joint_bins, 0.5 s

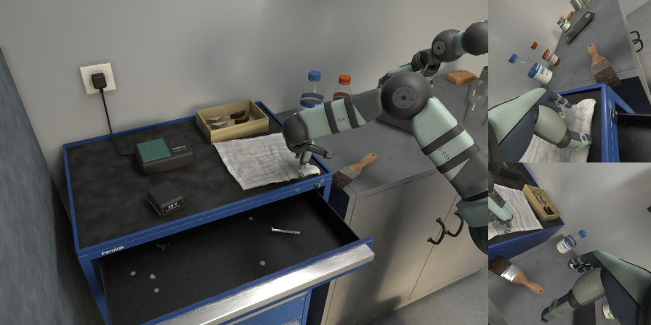R joints 147 -6 70 81 72 -23 -3, 486 62 318, 0 0 -100, 100 0 0, 81, tips 13 -10 103, 18 89 104, 3 90 105, -11 90 102. L joints 131 8 -35 82 -65 -21 -38, 552 283 139, -1 0 -100, -62 78 0, 38, tips 13 -5 105, 13 -74 106, 5 -37 62, -8 -34 55. Torso joints 701. Camera -87 864 806, 68 -41 -61, -51 -86 0

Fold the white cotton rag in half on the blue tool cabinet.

128 128 128 127 128 128 128 255 128 128 128 128 128 128 128 128 128 128 128 128 126 128 129 127 129 129 128 64 129 117 127 129 139 127 128 128 126 129 128 126 128
